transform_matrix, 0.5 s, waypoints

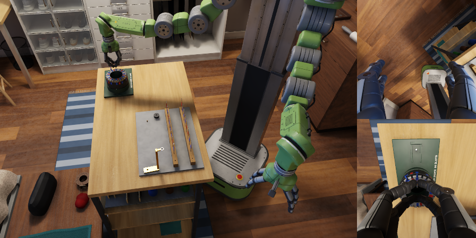R 341 -695 971, 0 2 -100, -70 71 1, 0, tips 19 -6 146, 18 9 146, -18 8 146, -18 -6 146. L 655 347 1077, 0 0 -100, 0 -100 0, 126, tips 18 74 147, 18 -74 147, -18 -74 147, -18 74 147. Base. Camera 1185 342 1908, -55 -39 -74, -57 82 0
right matrix: -0.712 -0.703 0.002 0.341 -0.702 0.712 0.023 -0.695 -0.018 0.015 -1.000 0.971; gripper: 0.000; thumb: 0.019 -0.006 0.146; index: 0.018 0.009 0.146; middle: -0.018 0.008 0.146; ring: -0.018 -0.006 0.146
left matrix: 1.000 0.000 0.000 0.655 0.000 -1.000 0.000 0.347 0.000 0.000 -1.000 1.077; gripper: 0.126; thumb: 0.018 0.074 0.147; index: 0.018 -0.074 0.147; middle: -0.018 -0.074 0.147; ring: -0.018 0.074 0.147
base: 0.000 0.000 0.000

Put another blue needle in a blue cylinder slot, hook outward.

right matrix: -0.712 -0.702 0.003 0.342 -0.702 0.712 0.023 -0.695 -0.018 0.014 -1.000 0.972; gripper: 0.004; thumb: 0.019 -0.009 0.145; index: 0.018 0.012 0.146; middle: -0.018 0.010 0.145; ring: -0.018 -0.007 0.145
left matrix: 1.000 0.000 0.000 0.655 0.000 -1.000 -0.001 0.347 0.000 0.001 -1.000 1.077
